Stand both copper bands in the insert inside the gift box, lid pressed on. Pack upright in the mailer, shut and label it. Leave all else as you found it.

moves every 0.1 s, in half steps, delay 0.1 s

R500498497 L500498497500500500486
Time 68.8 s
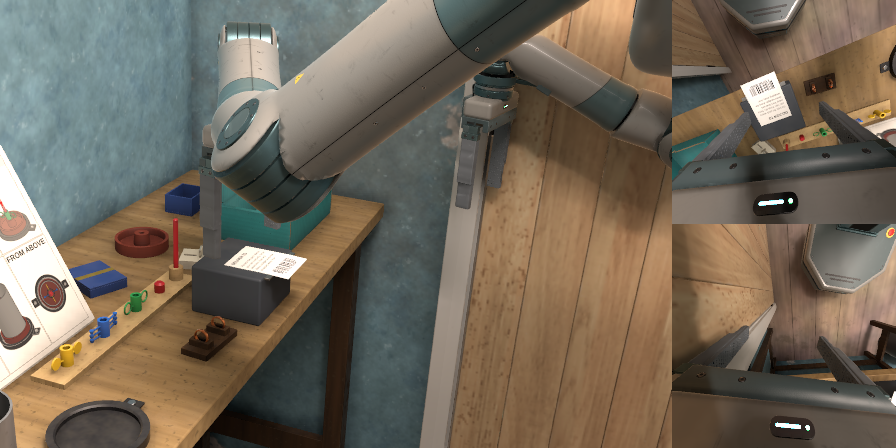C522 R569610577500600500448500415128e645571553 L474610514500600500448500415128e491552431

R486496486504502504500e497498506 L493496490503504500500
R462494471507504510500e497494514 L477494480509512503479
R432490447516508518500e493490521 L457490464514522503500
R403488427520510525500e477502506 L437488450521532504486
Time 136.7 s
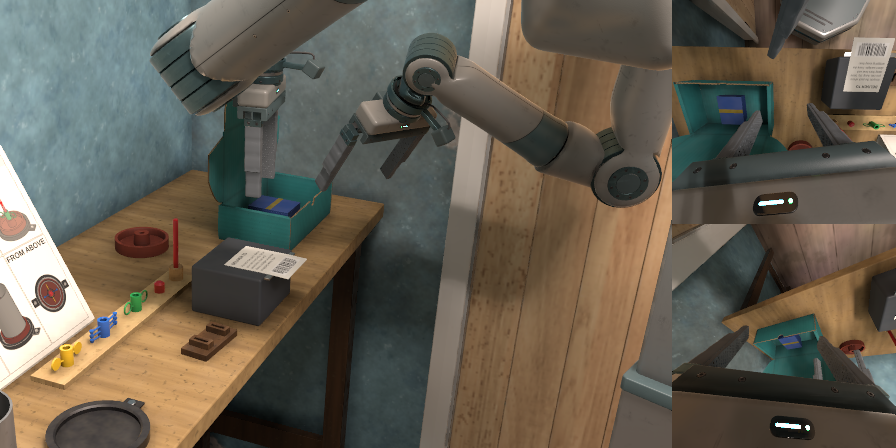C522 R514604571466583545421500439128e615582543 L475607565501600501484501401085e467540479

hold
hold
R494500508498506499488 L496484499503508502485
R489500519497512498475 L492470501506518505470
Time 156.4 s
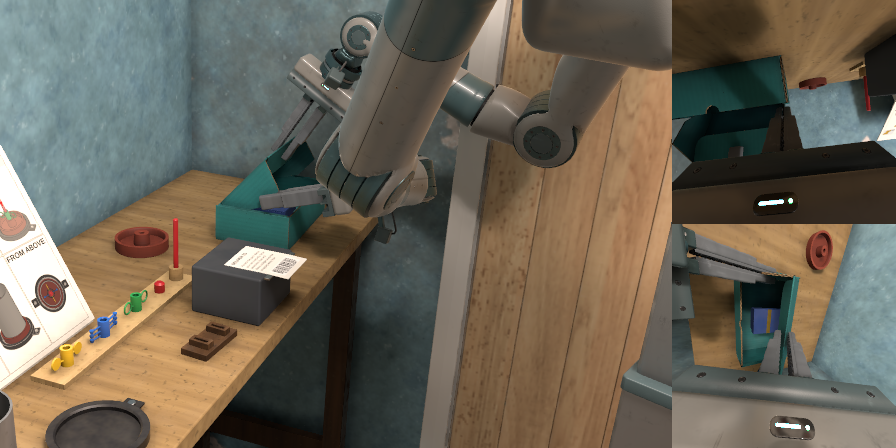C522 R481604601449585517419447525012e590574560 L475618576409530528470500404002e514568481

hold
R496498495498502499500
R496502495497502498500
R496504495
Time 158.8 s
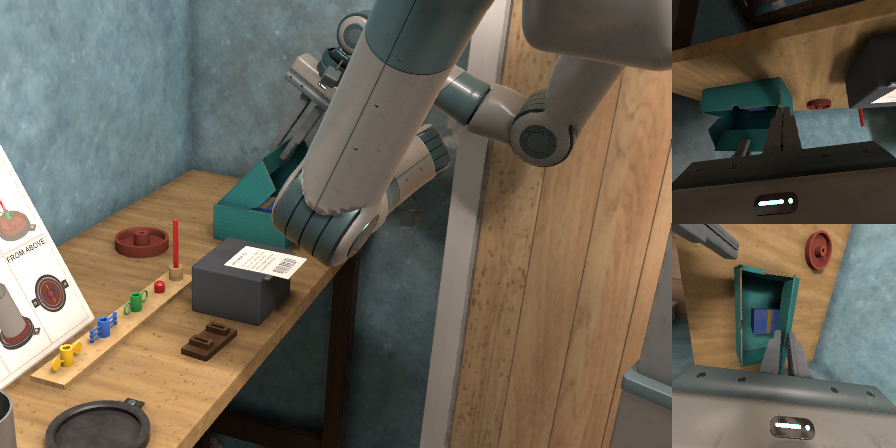C522 R480604600450585516419448526013e589573560 L489618564431557544454511412001e502575456

L449530409482474467500e475498462
L450520447482478463500
L457512481487486456500
L467500515493494451500
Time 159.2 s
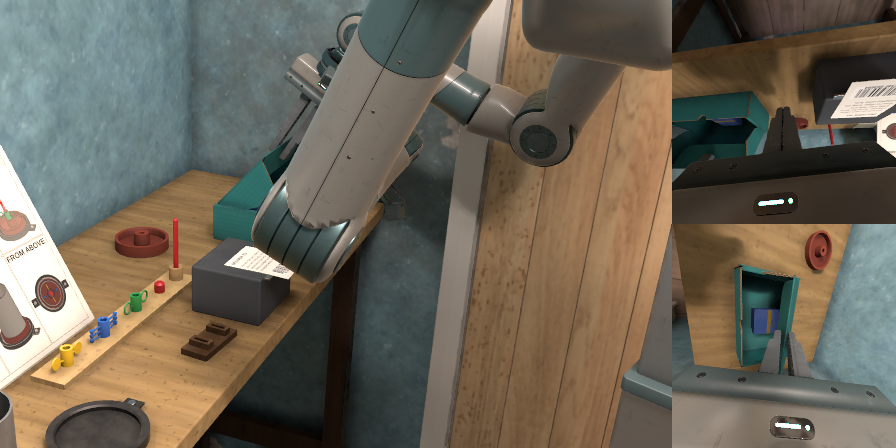C522 R480604600450585517419448526013e589573560 L482623550439573530466511406001e498575448

L474494536497500449500
L479488549500504448500
L484484557503508448500
L486480564506510447500
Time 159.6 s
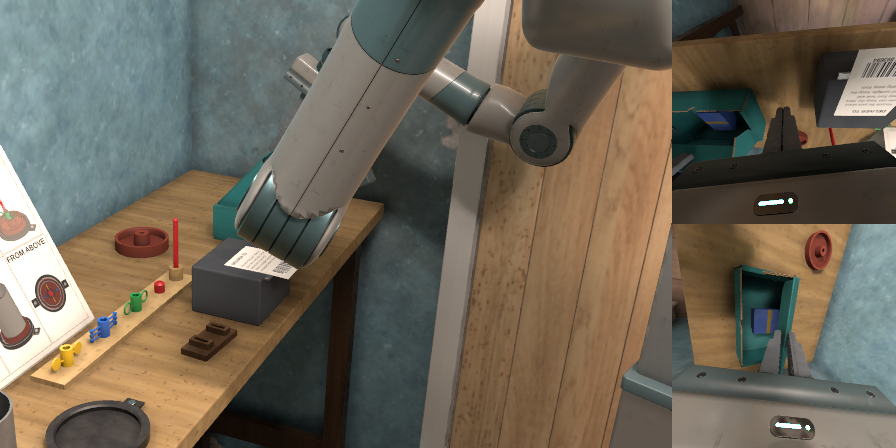C522 R480604600450585517419448526013e589573560 L477623553460588527472516405001e493572451

L488478565507510449500e456462547
L489478566507510449500
L490478562506510450500
L493490554506508457500
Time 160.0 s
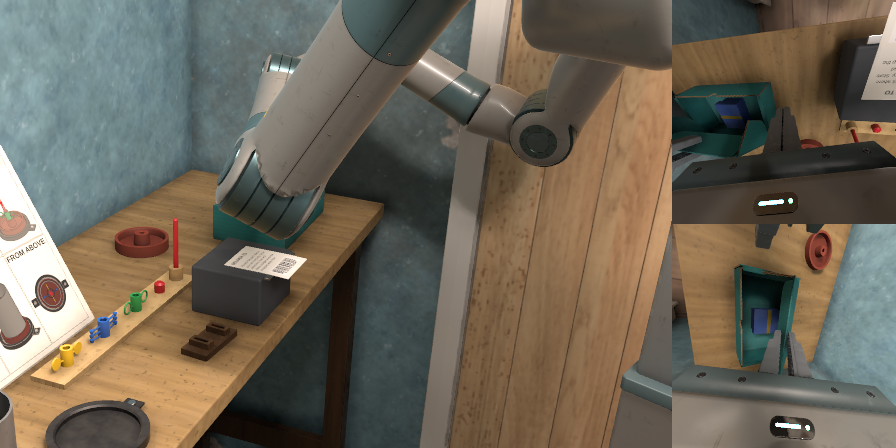C522 R480604600451585517419448526013e589573560 L474621563487594531473526407001e487567458

L497502545505506469500
L499514529504504481500
L500518517
L499518504
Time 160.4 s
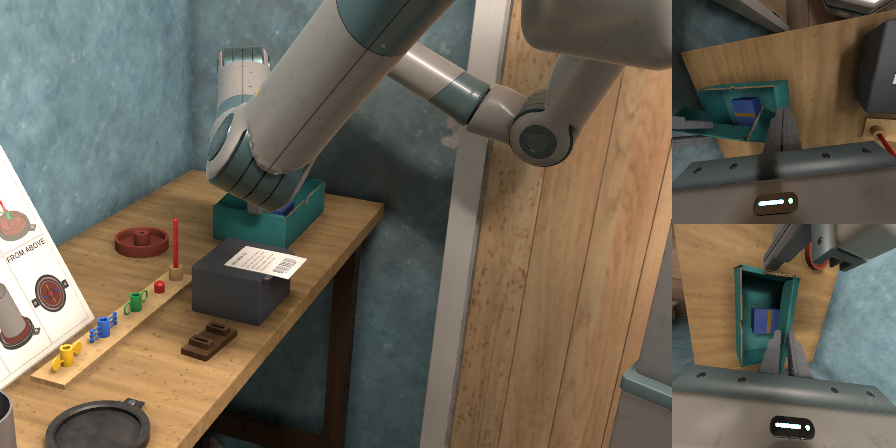C522 R480604600451585517419448526013e589573560 L473620571507594533475534409001e484563465

L500516500
L501512498
L502510497
hold
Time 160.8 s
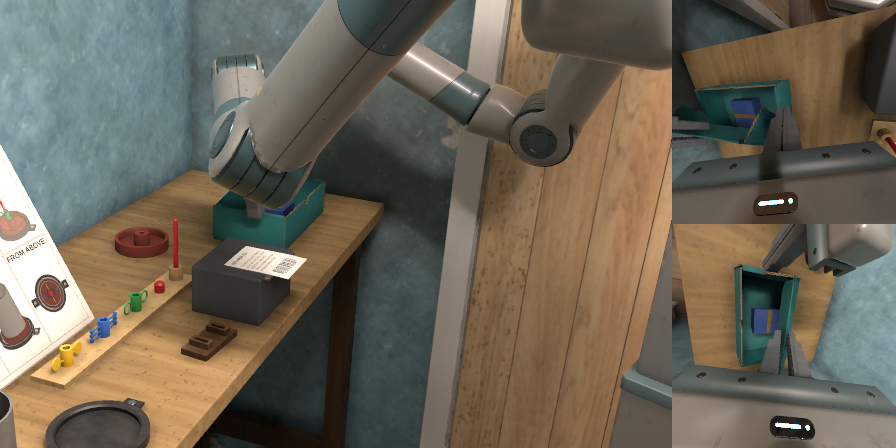C522 R480604600450585517419448526013e589573560 L473623572509594534475535410000e484563466

hold
hold
R501504496503498507500
R502508494504496515503
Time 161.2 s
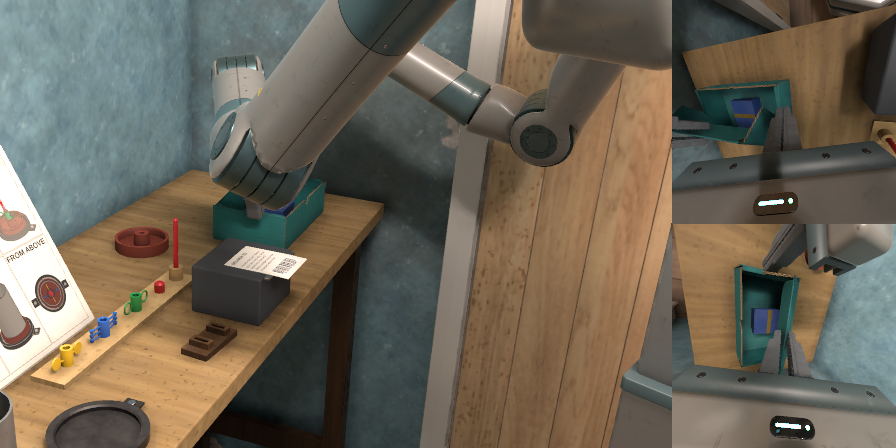C522 R480604600450585517419448526013e589573560 L473623572509593534476536410001e484563466

R507514490504494518500
R514520491504496518500
R520526490504498515500
R523528489504500515506
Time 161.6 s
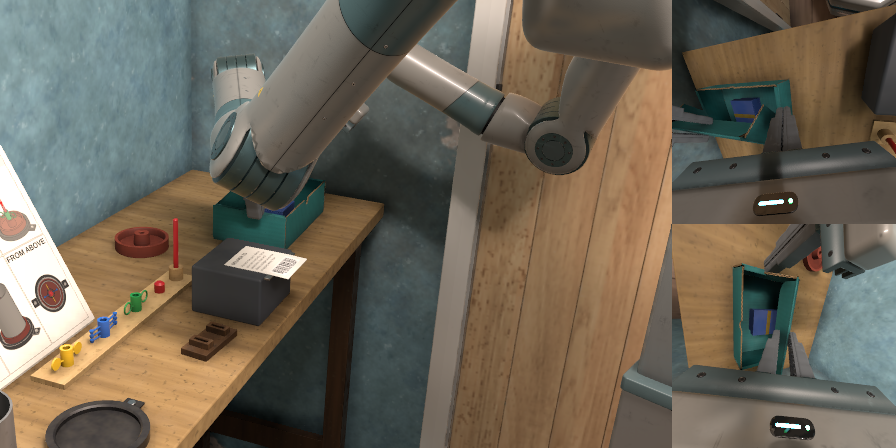C522 R481605600443580518423440523017e594576558 L473623572509593534476536410001e484563466

R523528489503500512500
R521526491503500512500
R521526491503500510500
R520526492503498510504
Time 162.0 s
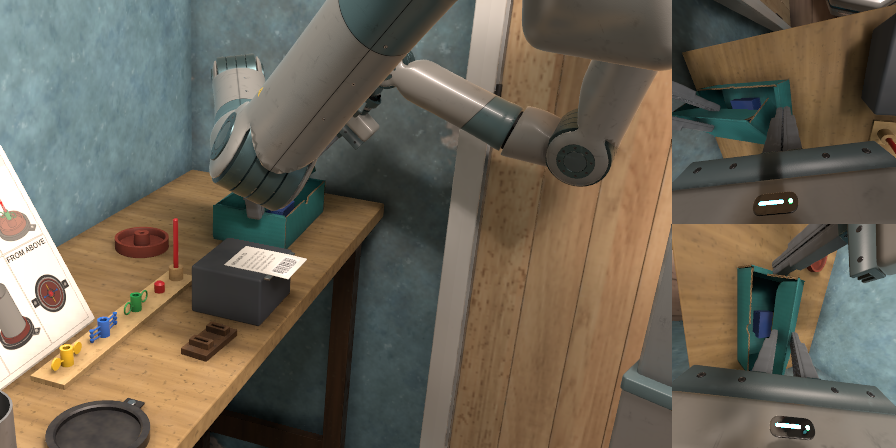C522 R484609599437575519428434522024e602578554 L473623572509593534476536410001e484563466

R520524492503498507500
R517524493503498507500
R517522493501500506500
R517522493500500503505 L501508496497500500500
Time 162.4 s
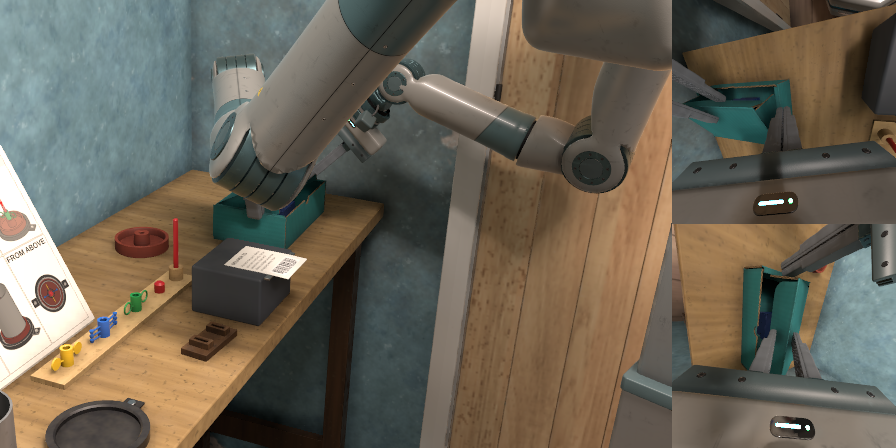C522 R486613598434572520431431521029e608580551 L473623572509593534475536410001e484563466

R517520493497500490500
R516516494493500475505
R515514496490500463500
R515514496487500456504
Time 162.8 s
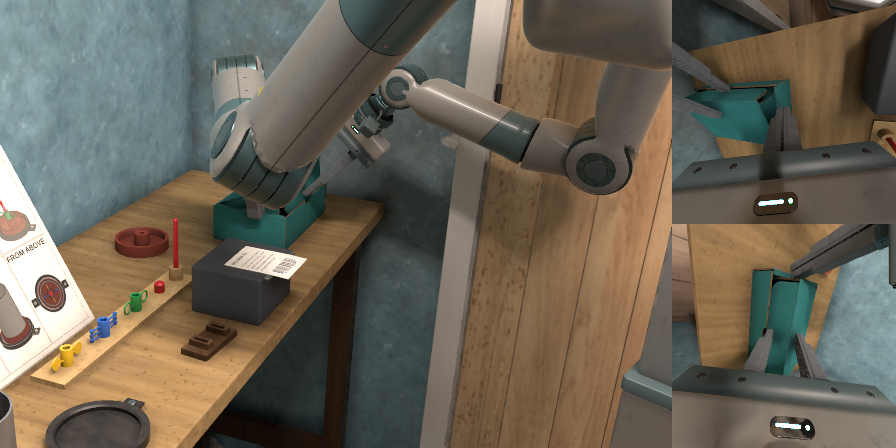C522 R489616597437576519428435522041e609580550 L473623572509594534475535410001e484563466

R516516494485500452500
R516516494485500452500e419470548
R514520495485500452500e417468546
R511520495487500453500
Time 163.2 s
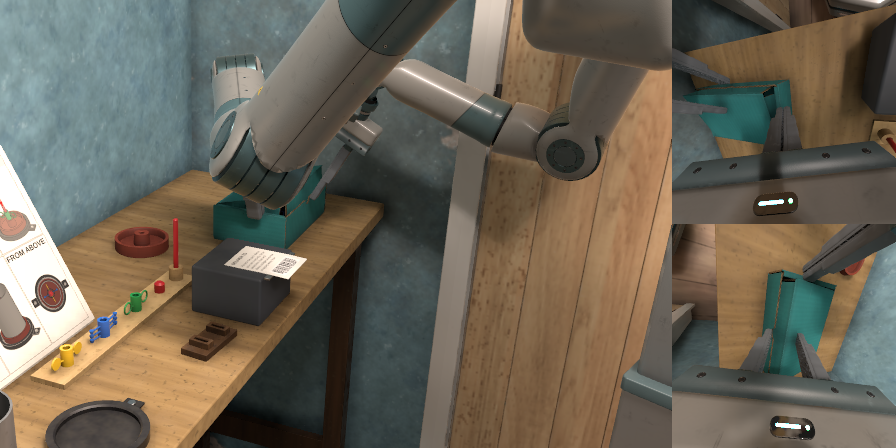C522 R491619596458590513414456526045e598577556 L473623572509594534475535410001e484562466

R510520497489500457500
R507518497490500463500
R504516498491500474500
R504514498
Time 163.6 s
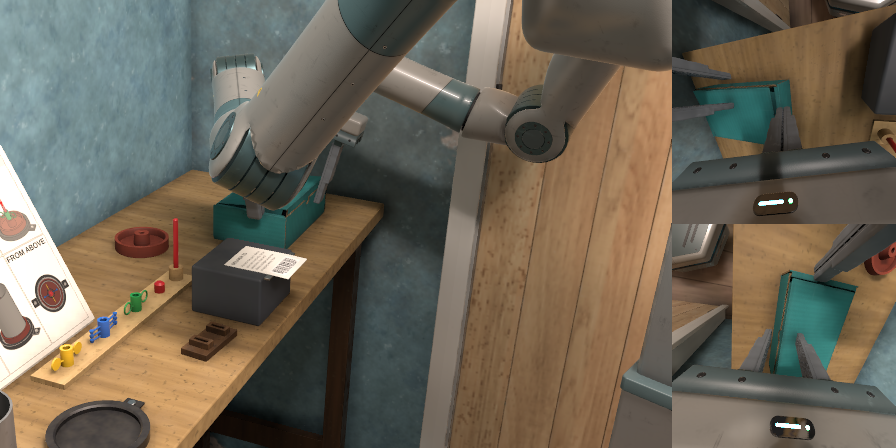C522 R493622596479598507407478528045e586572562 L473623572509594534475535410001e484563466

hold
hold
hold
hold
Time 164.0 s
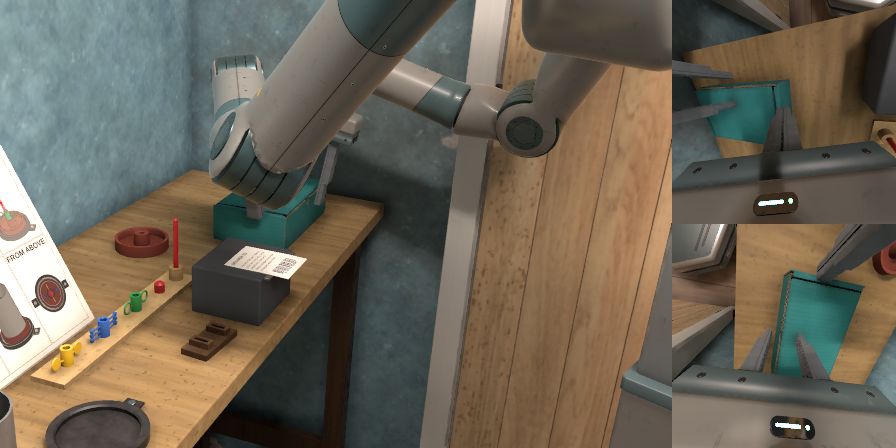C522 R493623596483598505406482528045e583571563 L473623572509594534475535410001e484563466

R501476498 L502486497
R503450492502500501500 L500464493
R515434466505500514500 L495434479
R531438433510502524500 L488414459
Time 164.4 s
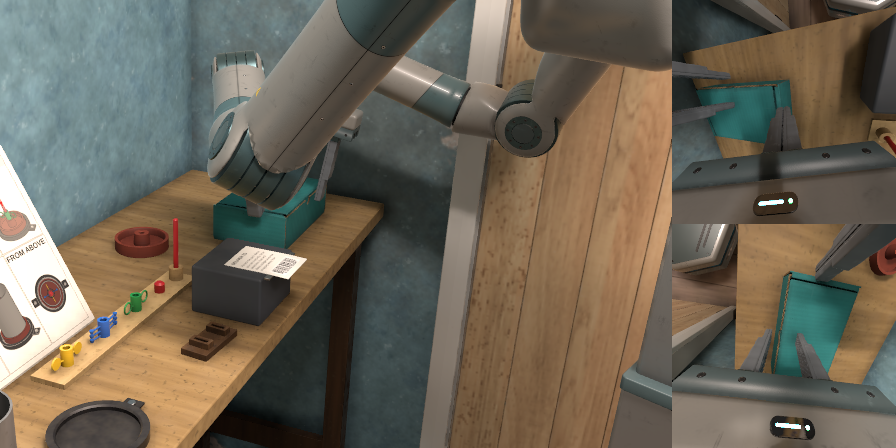C522 R493619596483598505406482528045e583571563 L473621572509594533475535410001e484563466

R549462402513504537500 L480416429
R555480382514504542500e642560402 L473428407
R558494374516504546500 L468442393
R558498372515504548500 L466450394
